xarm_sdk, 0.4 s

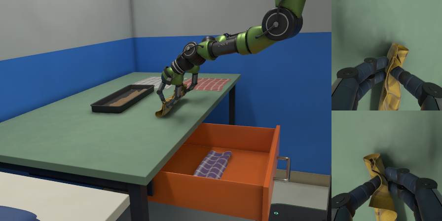R 591 -140 858, 23 0 -97, -97 9 -23, 0, tips 0 -11 145, 12 5 147, -12 5 147. L 587 115 857, 23 0 -97, 97 8 23, 1, tips 0 12 145, 12 -5 147, -12 -7 147. Base. Camera 104 1306 1204, 37 -89 -28, -93 -37 -5
right.set_servo_cartesian([590.6, -139.6, 857.9, -166.6, 1.0, -95.2])
right.set_gripper_position(0)
right.move_thumb(0.0, -11.3, 144.7)
right.move_index(11.5, 5.4, 146.7)
right.move_middle(-11.5, 4.8, 146.9)
left.set_servo_cartesian([586.6, 114.8, 856.6, 166.5, 1.2, 94.6])
left.set_gripper_position(9)
left.move_thumb(0.0, 12.2, 145.5)
left.move_index(11.5, -5.4, 147.1)
left.move_middle(-11.5, -7.1, 147.2)
base.move(0.0, 0.0, 0.0)

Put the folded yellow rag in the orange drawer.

right.set_servo_cartesian([589.6, -140.1, 862.8, -164.4, 1.1, -95.1])
right.move_thumb(0.0, 0.0, 139.8)
right.move_index(11.5, -4.9, 141.9)
right.move_middle(-11.5, -5.4, 142.5)
left.set_servo_cartesian([585.9, 115.0, 861.7, 164.5, 1.3, 94.5])
left.set_gripper_position(0)
left.move_thumb(0.0, -2.1, 139.3)
left.move_index(11.5, 6.4, 141.8)
left.move_middle(-11.5, 4.2, 142.2)
base.move(-0.1, 0.0, 0.0)
